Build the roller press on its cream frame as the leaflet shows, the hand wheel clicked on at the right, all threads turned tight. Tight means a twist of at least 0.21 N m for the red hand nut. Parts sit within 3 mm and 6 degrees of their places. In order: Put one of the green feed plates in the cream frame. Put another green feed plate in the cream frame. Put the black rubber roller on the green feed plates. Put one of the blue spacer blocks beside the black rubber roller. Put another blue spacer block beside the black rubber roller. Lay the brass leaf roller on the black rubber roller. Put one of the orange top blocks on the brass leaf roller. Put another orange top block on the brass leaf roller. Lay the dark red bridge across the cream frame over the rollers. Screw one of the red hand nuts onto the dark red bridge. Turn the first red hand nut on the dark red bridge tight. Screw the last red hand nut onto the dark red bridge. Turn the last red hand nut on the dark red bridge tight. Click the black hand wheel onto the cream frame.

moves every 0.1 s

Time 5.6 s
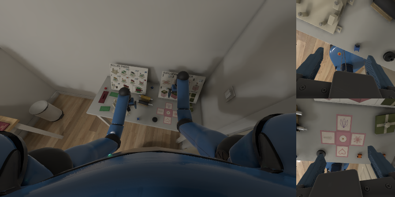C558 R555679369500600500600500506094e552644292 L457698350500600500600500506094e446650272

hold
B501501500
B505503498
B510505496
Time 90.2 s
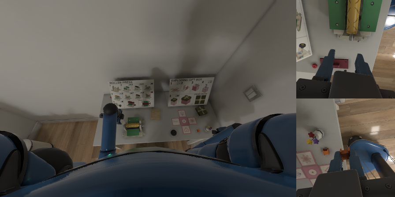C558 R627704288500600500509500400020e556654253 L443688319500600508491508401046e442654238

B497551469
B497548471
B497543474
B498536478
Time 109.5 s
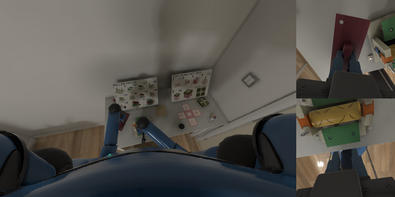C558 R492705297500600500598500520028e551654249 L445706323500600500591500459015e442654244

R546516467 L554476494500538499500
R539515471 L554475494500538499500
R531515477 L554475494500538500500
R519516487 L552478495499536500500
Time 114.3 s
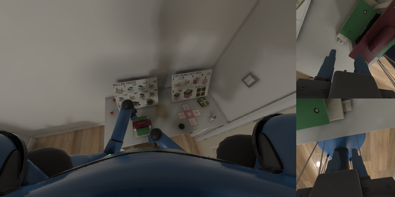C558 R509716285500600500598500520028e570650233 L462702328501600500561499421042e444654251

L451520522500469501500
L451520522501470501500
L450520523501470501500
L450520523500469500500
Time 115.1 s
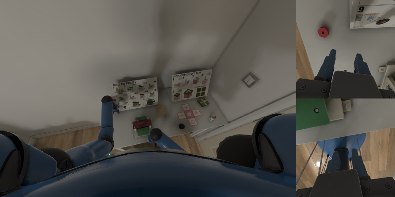C558 R509716285500600500598500520028e570650233 L419719348501600500600499503042e436650271

L462515518500477501500
L472511513501483501500
L482506508501489500500
L492502504500494500500
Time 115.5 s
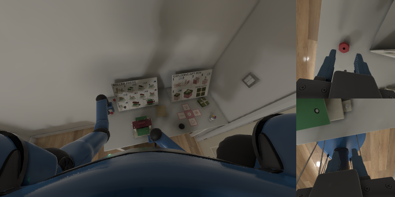C558 R509716285500600500598500520028e570650233 L406724354501600500595499530042e430646280

L498500501
hold
hold
L501508500
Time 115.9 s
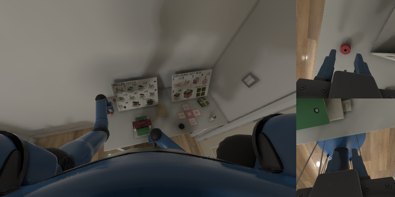C558 R509716285500600500598500520028e570650233 L405724354500600500595500531042e430645281

L500516499
L500518499501500501500
L500516500
L500515500
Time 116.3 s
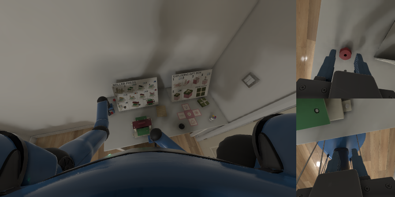C558 R509716285500600500598500520028e570650233 L406732354500600500595500531042e429644283

L500512501
L500507500
L500502500
hold
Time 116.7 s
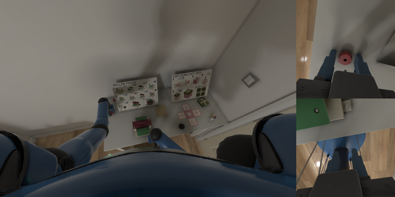C558 R509716285500600500598500520028e570650233 L405736354500600501595500531042e429643285

L500500500500500500460
L500499500500500500460
L500499500500500500460
L500500500500500500467
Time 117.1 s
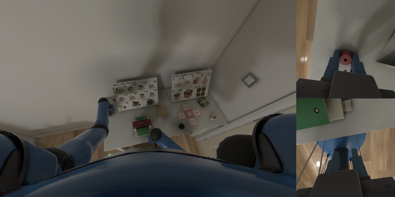C558 R509716285500600500598500520028e570650233 L405735354500600501595500531028e429643285

L500500500
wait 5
L502491498500499500500
L505483496500496500500
L515479488500485500500
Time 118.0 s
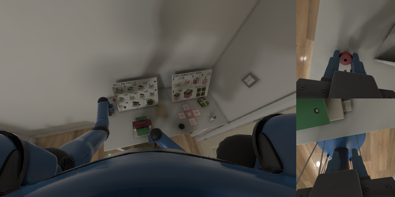C558 R509716285500600500598500520028e570650233 L406732353499600501594500534027e430645281

L526477480500472500500
L536476472500463499500
L542476467499457499500
L544476466499455499500
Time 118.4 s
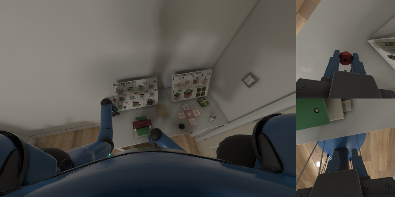C558 R509716285500600500598500520028e570650233 L421721342499600501564500577027e438652264

L544477466500455499500
L544477466500454499500
L543477466499454499500
L542477467499455499500
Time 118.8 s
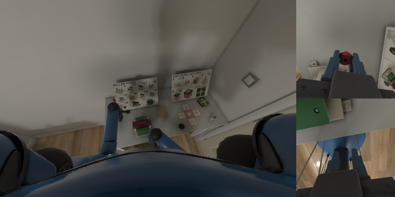C558 R509716285500600500598500520028e570650233 L440711327499600501500499600027e442654247

L542477468499456499500
L541478468499457499500
L540479469499459499500
L534484473500464499500
